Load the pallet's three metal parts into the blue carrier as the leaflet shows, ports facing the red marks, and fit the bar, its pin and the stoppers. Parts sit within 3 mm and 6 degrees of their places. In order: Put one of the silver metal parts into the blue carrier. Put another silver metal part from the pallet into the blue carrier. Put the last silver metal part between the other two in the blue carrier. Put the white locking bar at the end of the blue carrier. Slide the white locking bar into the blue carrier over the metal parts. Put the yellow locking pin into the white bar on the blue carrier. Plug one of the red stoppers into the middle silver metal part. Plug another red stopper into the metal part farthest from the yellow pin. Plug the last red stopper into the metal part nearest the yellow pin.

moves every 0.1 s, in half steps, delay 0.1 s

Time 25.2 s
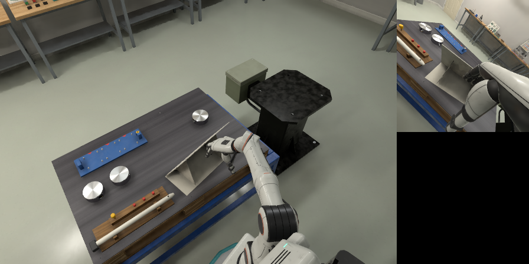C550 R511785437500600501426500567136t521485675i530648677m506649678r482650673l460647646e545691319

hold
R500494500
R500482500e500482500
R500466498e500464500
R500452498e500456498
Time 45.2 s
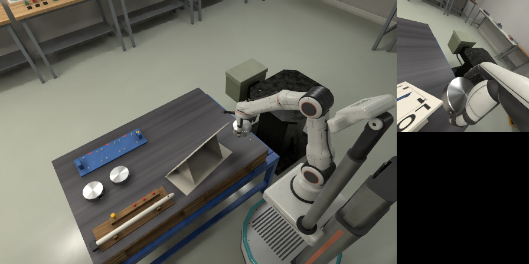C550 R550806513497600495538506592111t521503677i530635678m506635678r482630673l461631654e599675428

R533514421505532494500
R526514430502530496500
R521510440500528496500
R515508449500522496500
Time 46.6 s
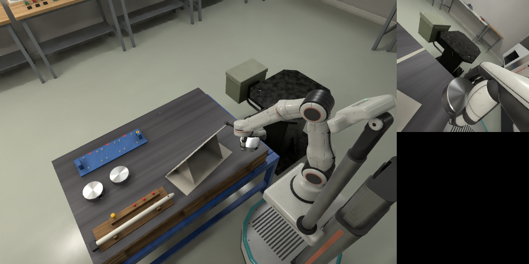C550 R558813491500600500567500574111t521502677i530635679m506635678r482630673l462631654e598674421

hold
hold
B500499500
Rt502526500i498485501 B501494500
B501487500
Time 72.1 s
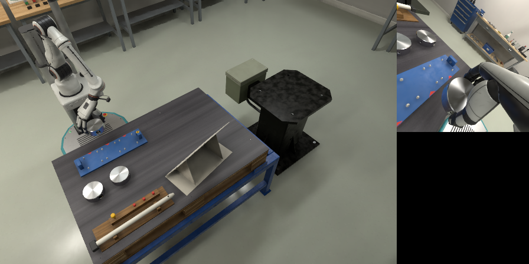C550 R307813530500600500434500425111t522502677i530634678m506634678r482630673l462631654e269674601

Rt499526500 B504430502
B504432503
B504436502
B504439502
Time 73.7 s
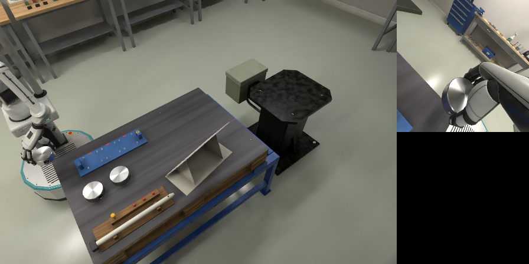C550 R245813476500600500435500424111t520502677i530634678m506634678r482630673l462631654e203674545

Rt501525500
hold
hold
hold
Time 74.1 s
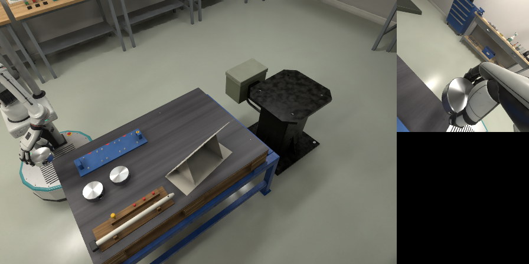C550 R244813475500600500435500424111t521502677i530634678m506634678r482630673l462631654e201674543

hold
B500499501
B500496505
B501492511
B502487518
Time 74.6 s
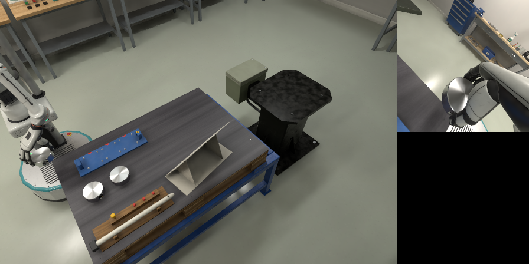C550 R244813475500600500436500423111t521502677i530634678m506634678r482630673l462631654e201674542

B503482526
B504477533
B505473539
B506469544
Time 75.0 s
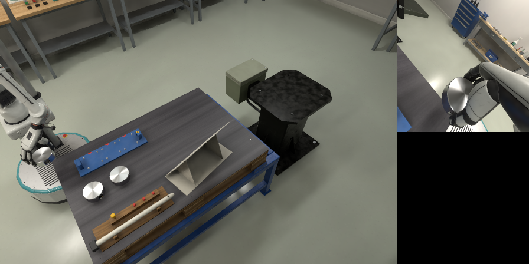C550 R246813475500600500442500419111t521502677i530634678m506634678r482630673l462631654e198674539

B506465550
Rt502526500i499484501 B507461556
B508457561
B509454565
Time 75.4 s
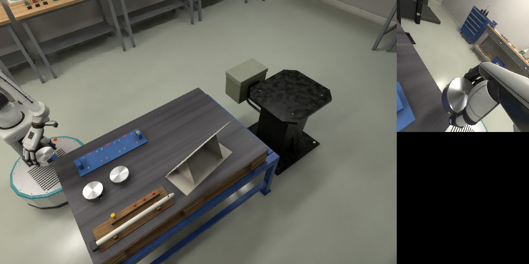C550 R249813476500600500455500411111t521502677i530634678m506634678r482630673l462631654e192674532

B510450570
B510449572
B511447576
B512444581
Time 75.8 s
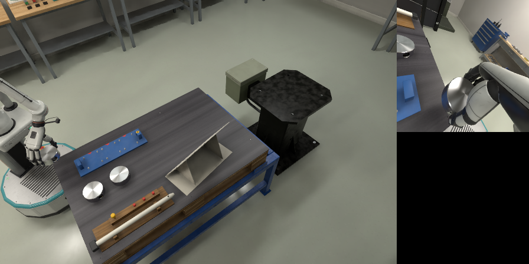C550 R253813477500600500474500403111t522502677i530634678m506634678r482630673l462631654e186674521

B512444580
B512443582
B512441585
B512442583
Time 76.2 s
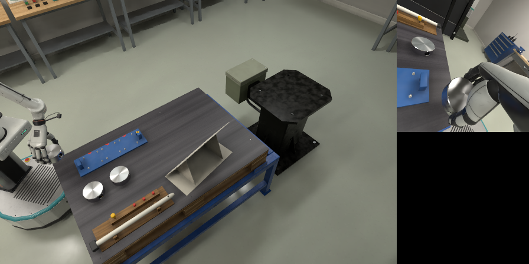C550 R258813481500600500499500400111t522502677i530634678m506634678r482630673l462631654e182674506

B513440586
B512442583
B512443582
B512444580
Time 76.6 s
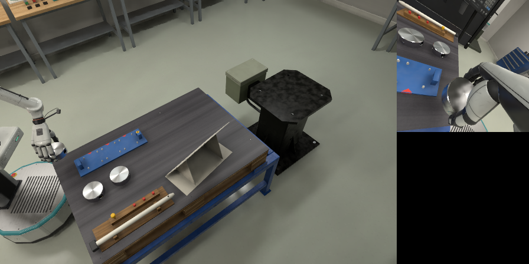C550 R262813485500600500524500403111t522502677i530634678m506634678r482630673l462631654e182674491

B512446578
B511448574
Rt500525500 B509451569
B509453567
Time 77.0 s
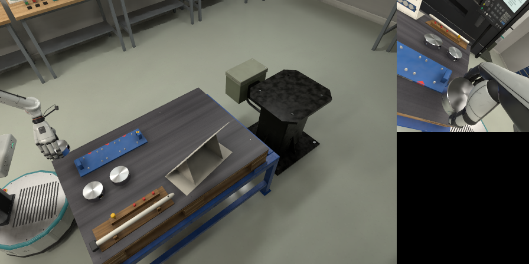C550 R265813490500600500546500411111t522502677i530634678m506634678r482630673l462631654e186674477

B508457562
B508461557
B507463553
B506468546
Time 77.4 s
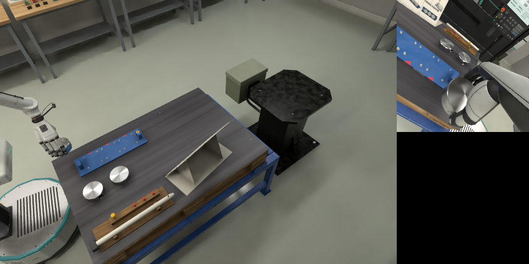C550 R266813495500600500564500423111t522502677i530634678m506634678r482630673l462631654e192674465

B505472540
B504476533
B503481526
B502486520
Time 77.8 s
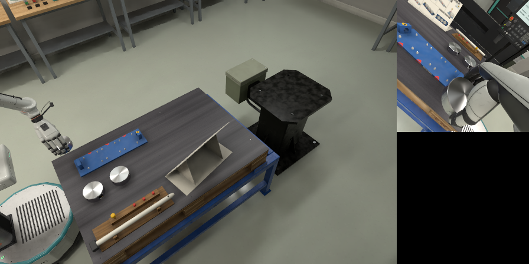C550 R266813497500600500572500430111t522502677i530634678m506634678r482630673l462631654e195674460

B501491514
Rt499525500 B500496507
hold
hold
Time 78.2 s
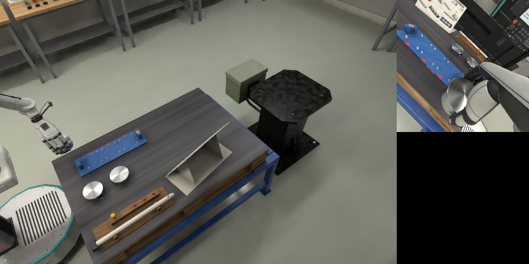C550 R266813499500600500575500433111t522502677i530634678m506634678r482630673l462631654e196674458

hold
R517494492
R538496486
R552496481
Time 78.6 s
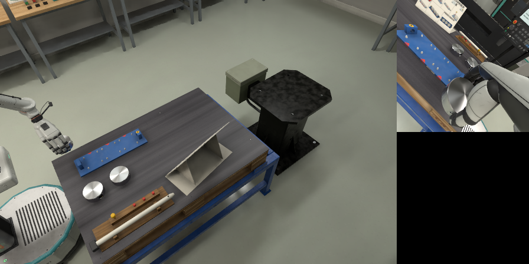C550 R267813498500600500575500433111t520502677i530634678m506634678r482630673l462631654e197674458

R561496478500502500500
R573498474
R584500471500502498500
R588500469
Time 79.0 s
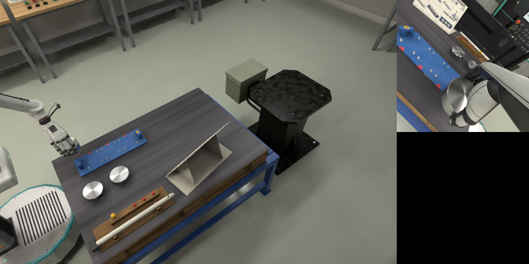C550 R280814494499600500574501433111t520502677i530634678m506634678r482630673l462631654e203676460

R584500471
R573504474498502496500
R563506479
R548510483
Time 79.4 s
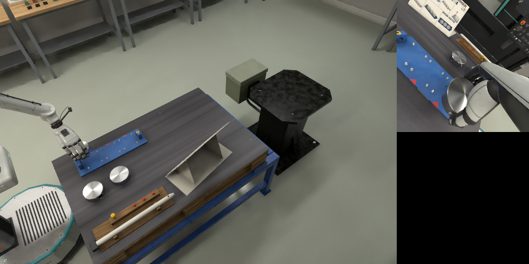C550 R299817488498600500574501432111t520502677i530634678m506634678r482630673l462631654e213680461

R534510487
R519510494
R508506497
R500500500
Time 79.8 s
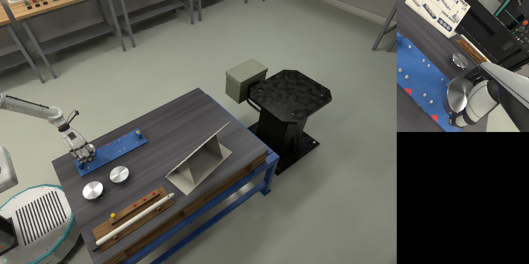C550 R307821485499600500573501432111t520502677i530634678m506634678r482630673l462631654e219683463

R498494500
Rt501526500
hold
hold
hold
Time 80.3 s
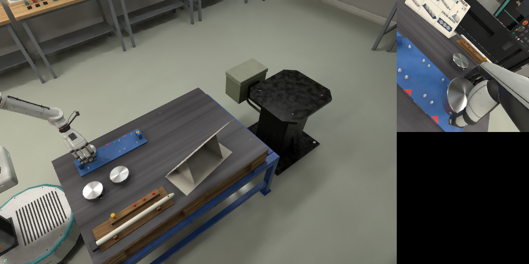C550 R307822485500600500573500432111t521502677i530634678m506634678r482630673l462631654e220683463

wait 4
R500490500
hold
hold
hold
R502500504
